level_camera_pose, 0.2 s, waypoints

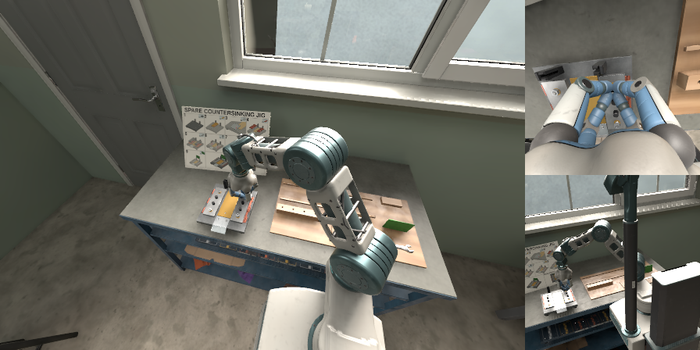R -74 658 488, 1 99 12, 41 11 -91, 6, tips 0 -13 158, 13 0 158, 0 13 158, -13 0 158. Base. Camera 728, 0 74 67, 100 0 0
R481665372501599512541511409006t500500500i500500500m500500500r500500500 B500500500

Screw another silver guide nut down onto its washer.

R481666372501599512544511411005t500501499m500499500r501500499
